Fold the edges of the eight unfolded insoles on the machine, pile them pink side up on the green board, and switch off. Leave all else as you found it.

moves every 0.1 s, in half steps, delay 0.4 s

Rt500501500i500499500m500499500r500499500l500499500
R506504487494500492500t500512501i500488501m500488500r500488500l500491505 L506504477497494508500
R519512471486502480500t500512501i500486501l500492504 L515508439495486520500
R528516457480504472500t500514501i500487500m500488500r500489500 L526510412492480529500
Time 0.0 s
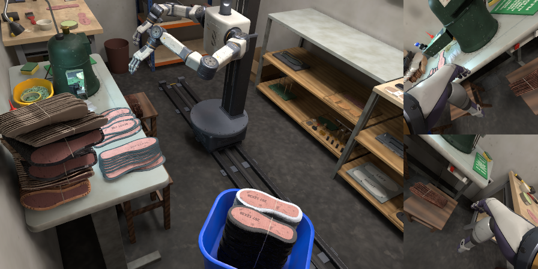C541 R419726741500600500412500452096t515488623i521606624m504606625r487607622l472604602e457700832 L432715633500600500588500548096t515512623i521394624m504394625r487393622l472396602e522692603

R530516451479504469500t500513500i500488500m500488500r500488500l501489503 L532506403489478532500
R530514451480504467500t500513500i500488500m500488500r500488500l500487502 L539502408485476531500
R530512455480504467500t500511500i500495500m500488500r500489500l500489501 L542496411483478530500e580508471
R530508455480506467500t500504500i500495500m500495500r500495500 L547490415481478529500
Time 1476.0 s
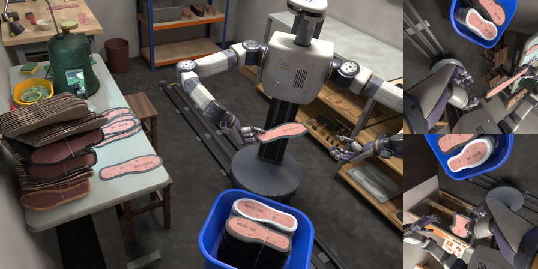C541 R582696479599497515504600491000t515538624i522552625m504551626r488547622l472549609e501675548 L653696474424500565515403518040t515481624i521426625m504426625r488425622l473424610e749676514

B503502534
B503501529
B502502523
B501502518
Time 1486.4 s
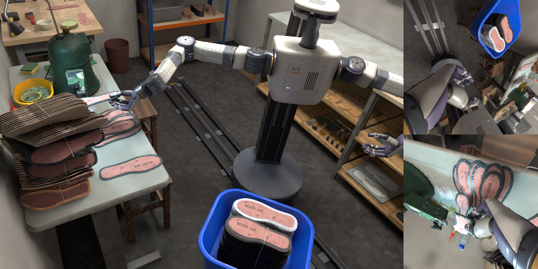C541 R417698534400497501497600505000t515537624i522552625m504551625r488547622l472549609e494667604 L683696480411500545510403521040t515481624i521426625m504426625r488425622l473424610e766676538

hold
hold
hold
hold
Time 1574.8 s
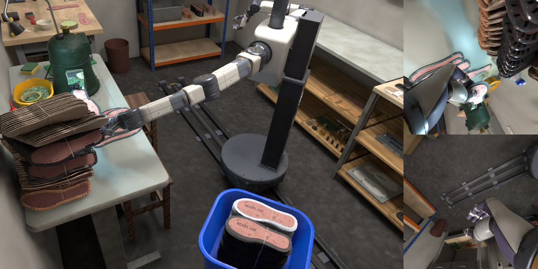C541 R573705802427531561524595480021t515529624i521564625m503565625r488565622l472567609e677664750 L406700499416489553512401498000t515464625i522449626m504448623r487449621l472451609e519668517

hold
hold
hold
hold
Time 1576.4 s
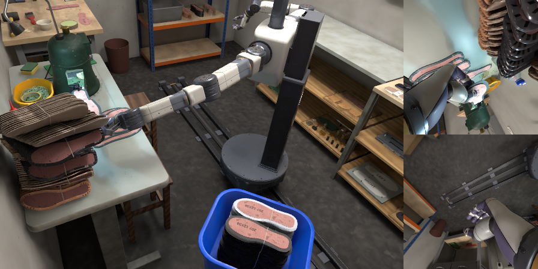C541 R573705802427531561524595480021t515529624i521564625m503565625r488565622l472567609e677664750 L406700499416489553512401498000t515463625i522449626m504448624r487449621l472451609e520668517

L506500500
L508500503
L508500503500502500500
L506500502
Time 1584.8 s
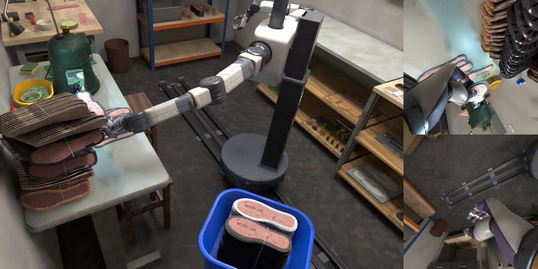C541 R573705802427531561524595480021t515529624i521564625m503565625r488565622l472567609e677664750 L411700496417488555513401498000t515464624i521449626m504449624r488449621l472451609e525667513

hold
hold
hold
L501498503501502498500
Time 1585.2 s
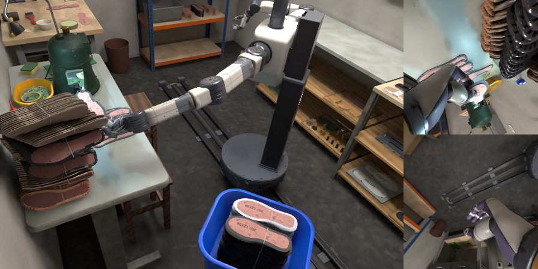C541 R573705802427531561524595480021t515529624i521564625m503565625r488565622l472567609e677664750 L411700496417488555513401498000t515464624i522449626m504449624r487449621l472451609e525667513

L504498506502502494500
L505496510505504493500
L505496510505504493500
L500498506504504495500
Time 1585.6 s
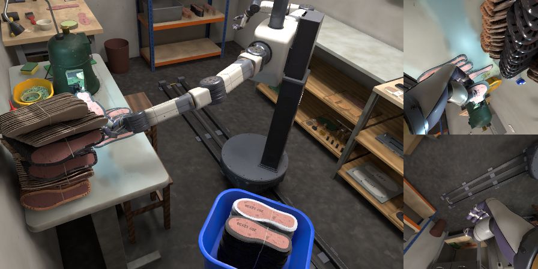C541 R573705802427531561524595480021t515529624i521564625m503565625r488565622l472567609e677664750 L411700496417488555513401498000t515464624i522449625m504449624r488450621l472451609e525667513

L494498504501506498500
L492500506
L492500506
L495500502t501487496m500502499r500501500
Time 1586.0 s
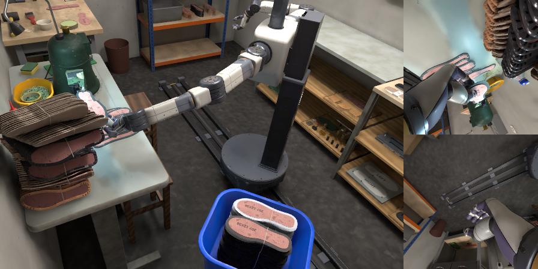C541 R573705802427531561524595480021t515529624i521564625m503565625r488565622l472567609e676664750 L412699498418490557509400496000t515464624i522450625m504449624r488450621l472451609e524667513

L497502501
L497506501
L496508501
L497508501
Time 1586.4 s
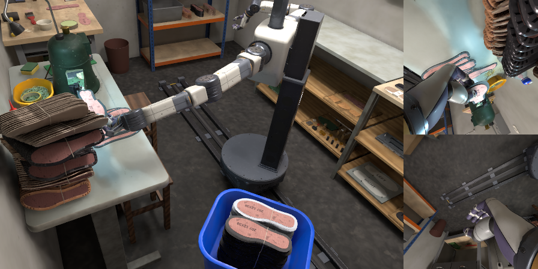C541 R573705802427531561524595480021t515529624i521564625m503565625r488565622l472567609e677664750 L411699499419491559508400495000t515464624i522450625m504449623r488450621l472451609e521667516

L497504501
L497502501
hold
L497500503
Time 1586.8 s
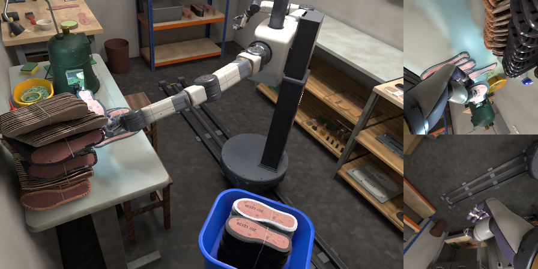C541 R573705802427531561524595480021t515529624i521564625m503565625r488565622l472567609e677664750 L410700499419491559508400495000t515464624i522450625m504449623r488450621l472451609e520668517

L496500501
L495500502
hold
L497500503
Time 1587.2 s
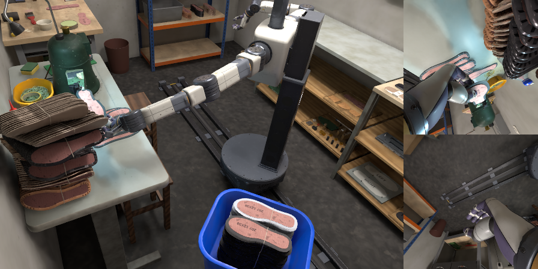C541 R573705802427531561524595480021t515529624i521564625m503565625r488565622l472567609e677664750 L410701499419491559508400495000t515464624i522450625m504449623r488450621l472451609e519668518

hold
L497500501
L497500501
L496500501
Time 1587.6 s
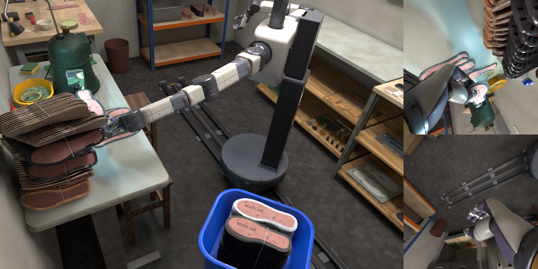C541 R573705802427531561524595480021t515529624i521564625m503565625r488565622l472567609e676664750 L409701500419491559508400495000t515464624i522450625m504449623r488450621l472451609e518669519

L497500501
L497500503
L497500501m501503498r500502499
L496498501
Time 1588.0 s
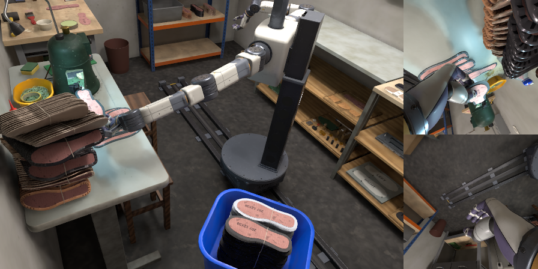C541 R573705802427531561524595480021t515529624i521564625m503565625r488565622l472567609e676664750 L409701500419491558508400495000t515464624i522450625m504449623r488450621l472451609e517669520

L496498501
L496498501
L497496503
hold
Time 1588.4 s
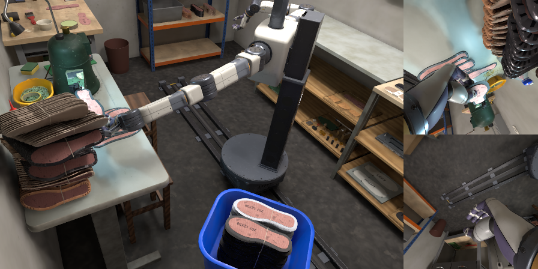C541 R573705802427531561524595480021t515529624i521564625m503565625r488565622l472567609e677664750 L408701500419491558508400495000t515464624i522450625m504449623r488450621l472451609e515670521

hold
hold
hold
hold
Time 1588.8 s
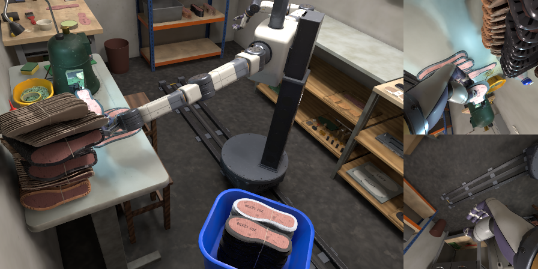C541 R573705802427531561524595480021t515529624i521564625m503565625r488565622l472567609e677664750 L407700500419491559508400495000t515464624i522450625m505450623r487450621l472451609e514670522

hold
hold
hold
hold
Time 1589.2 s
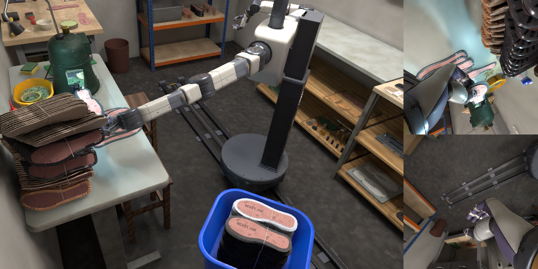C541 R573705802427531561524595480021t515529624i521564625m503565625r488565622l472567609e677664750 L407700501419491558508400495000t515464624i522450625m505450623r487450621l472451609e514670522

hold
hold
hold
hold
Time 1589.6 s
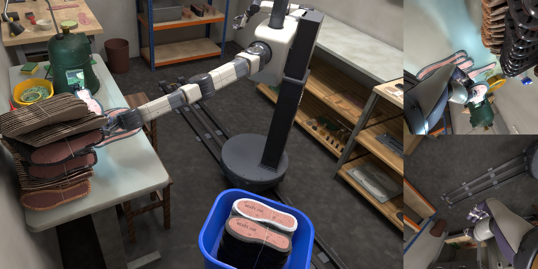C541 R573705802427531561524595480021t515529624i521564625m503565625r488565622l472567609e677664750 L407700501419491558508400495000t515464624i522450625m505450623r487450621l472451609e514670522

hold
hold
hold
hold
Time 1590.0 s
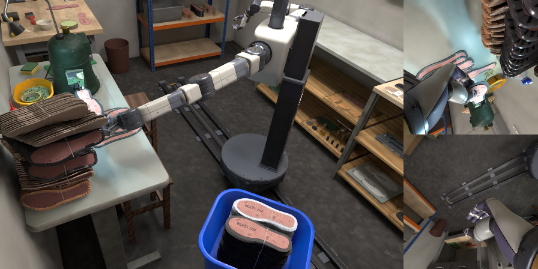C541 R573705802427531561524595480021t515529624i521564625m503565625r488565622l472567609e677664750 L407700501419491558508400495000t515464624i522450625m505450623r487450621l472451609e514670522

hold
hold
hold
hold
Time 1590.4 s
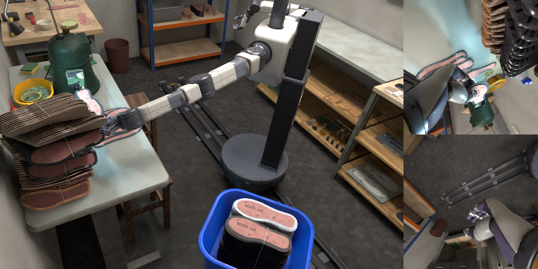C541 R573705802427531561524595480021t515529624i521564625m503565625r488565622l472567609e677664750 L407700501419491558508400495000t515464624i522450625m505450623r487450621l472451609e514670522

hold
hold
hold
hold
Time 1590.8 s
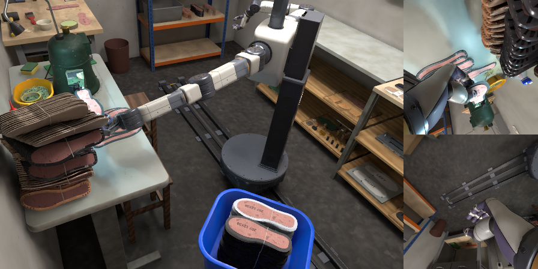C541 R573705802427531561524595480021t515529624i521564625m503565625r488565622l472567609e677664750 L407700501419491558508400495000t515464624i522450625m505450623r487450621l472451609e514670522

hold
hold
hold
hold
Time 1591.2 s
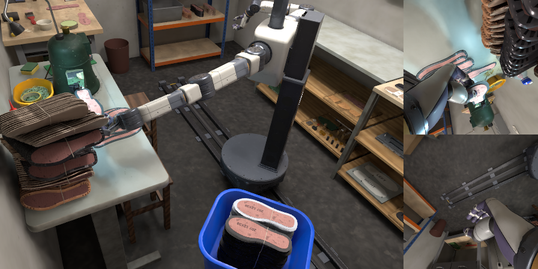C541 R573705802427531561524595480021t515529624i521564625m503565625r488565622l472567609e677664750 L407700501419491558508400495000t515464624i522450625m505450623r487450621l472451609e514670522

Li499508497m500502499r501502499
hold
L499500502
hold
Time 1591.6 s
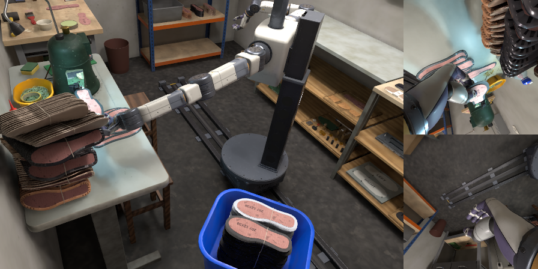C541 R573705802427531561524595480021t515529624i521564625m503565625r488565622l472567609e677664750 L407700501419491558508400495000t515464624i522450625m505450623r487450621l472451609e514670522

L499500502
hold
hold
hold
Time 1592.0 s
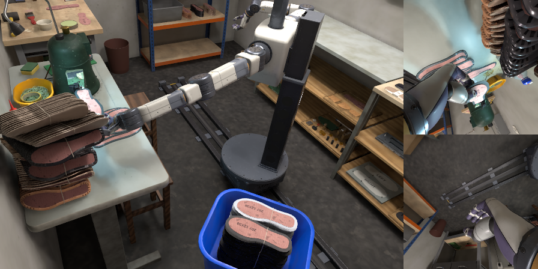C541 R573705802427531561524595480021t515529624i521564625m503565625r488565622l472567609e676664750 L407700501419491558508400495000t515464624i522450625m505449623r488450621l472451609e515670522

hold
hold
hold
hold
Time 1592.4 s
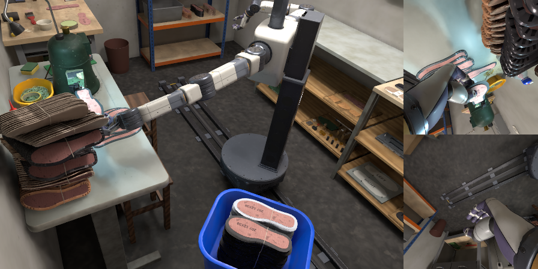C541 R573705802427531561524595480021t515529624i521564625m503565625r488565622l472567609e677664750 L407700501419491558508400495000t515464624i522450625m505449623r488450621l472451609e515670522

hold
hold
hold
hold
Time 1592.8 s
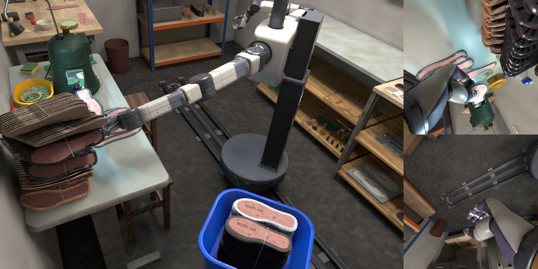C541 R573705802427531561524595480021t515529624i521564625m503565625r488565622l472567609e677664750 L407700501419491558508400495000t515464624i522450625m505449623r488450621l472451609e515670522

hold
hold
Lt502487496
hold
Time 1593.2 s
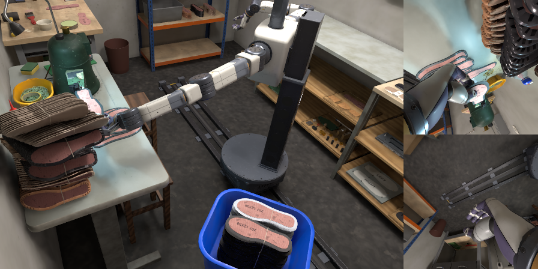C541 R573705802427531561524595480021t515529624i521564625m503565625r488565622l472567609e677664750 L407700501419491558508400495000t515464624i522450625m505449623r488450621l472451609e515670522

hold
hold
hold
hold
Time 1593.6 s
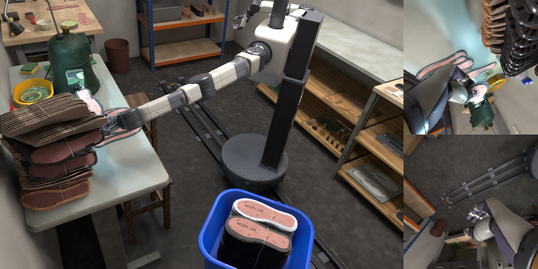C541 R573705802427531561524595480021t515529624i521564625m503565625r488565622l472567609e677664750 L407700501419491558508400495000t516464624i522450625m505449623r488450621l472451609e515670522

hold
hold
hold
hold
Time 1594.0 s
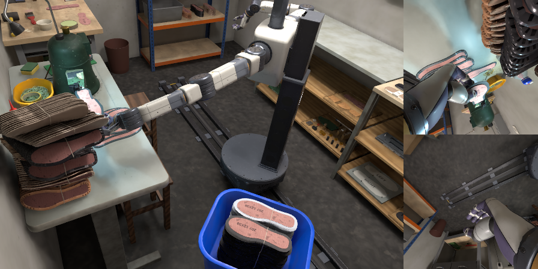C541 R573705802427531561524595480021t515529624i521564625m503565625r488565622l472567609e677664750 L407700501419491558508400495000t516464624i522450625m505449623r488450621l472451609e515670522

hold
hold
hold
hold
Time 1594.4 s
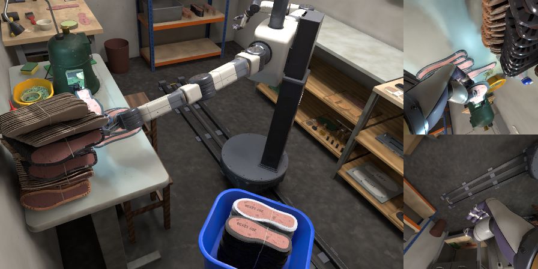C541 R573705802427531561524595480021t515529624i521564625m503565625r488565622l472567609e677664750 L407700501419491558508400495000t516464624i522450625m505449623r488450621l472451609e515670522

hold
hold
hold
hold
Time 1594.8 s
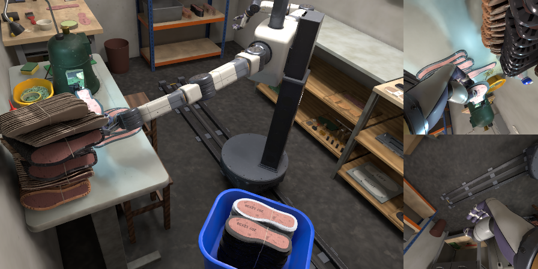C541 R573705802427531561524595480021t515529624i521564625m503565625r488565622l472567609e677664750 L407700501419491558508400495000t516464624i522450625m505449623r488450621l472451609e515670522

L499500502
hold
L497498501
L497500501
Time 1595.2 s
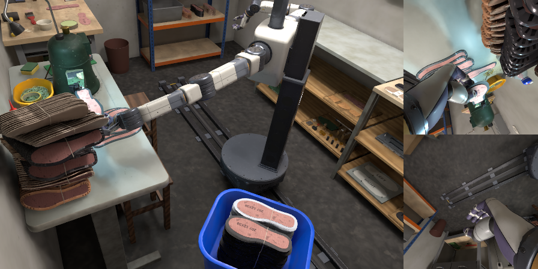C541 R573705802427531561524595480021t515529624i521564625m503565625r488565622l472567609e677664750 L407700501419491558508400495000t516464624i522450625m505449623r488450621l472451609e515670522

L499500504
L499500504
hold
L499500502
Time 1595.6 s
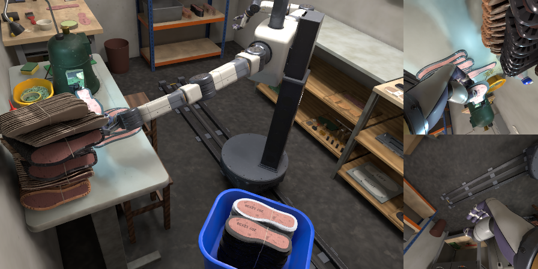C541 R573705802427531561524595480021t515529624i521564625m503565625r488565622l472567609e677664750 L407700501419491558508400495000t516464624i522450625m505449623r488450621l472451609e514670522

hold
hold
hold
hold
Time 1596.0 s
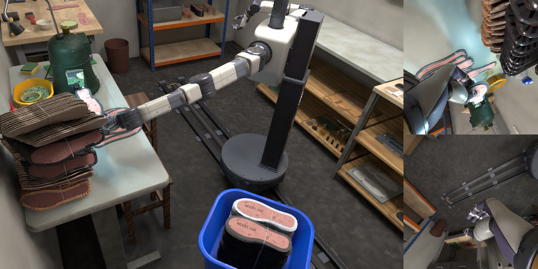C541 R574705802427531561524595480021t515529624i521564625m503565625r488565622l472567609e677664750 L407700501419491558508400495000t516464625i522450625m505449623r488450621l472451609e515669522

hold
hold
hold
hold
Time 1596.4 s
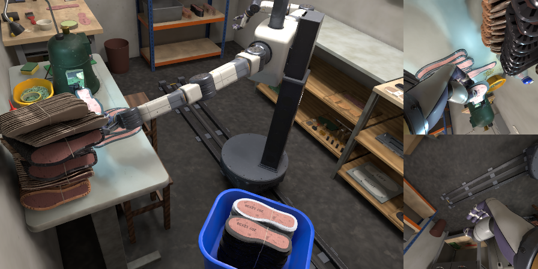C541 R573705802427531561524595480021t515529624i521564625m503565625r488565622l472567609e677664750 L407700502419491559508400495000t516464625i522450625m505449623r488450621l472451609e515669521

hold
hold
hold
hold
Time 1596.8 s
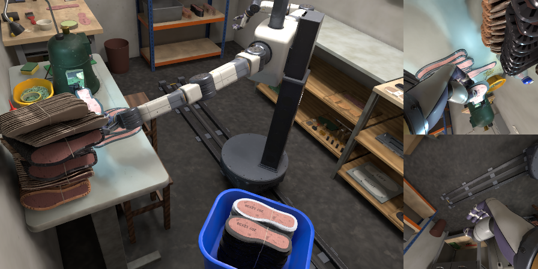C541 R573705802427531561524595480021t515529624i521564625m503565625r488565622l472567609e677664750 L407700502419491558508400495000t516464625i522450625m505449623r488450621l472451609e515669521

hold
hold
hold
hold
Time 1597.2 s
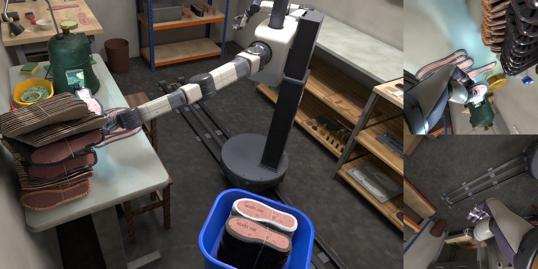C541 R573705802427531561524595480021t515529624i521564625m503565625r488565622l472567609e677664750 L407700502419491558508400495000t516464625i522450625m505449623r488450621l472451609e515669521

hold
Le500510500
hold
hold
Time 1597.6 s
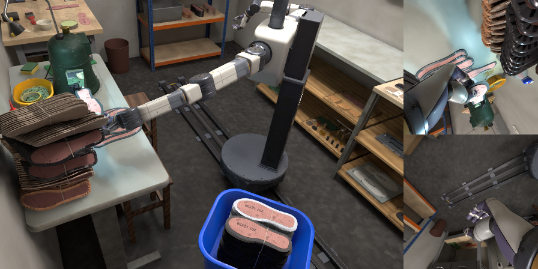C541 R573705802427531561524595480021t515529624i521564625m503565625r488565622l472567609e677664750 L407700502419491558508400495000t516464625i522450625m505449623r488450621l472451609e515669521

Le504508499
hold
hold
Le501510503
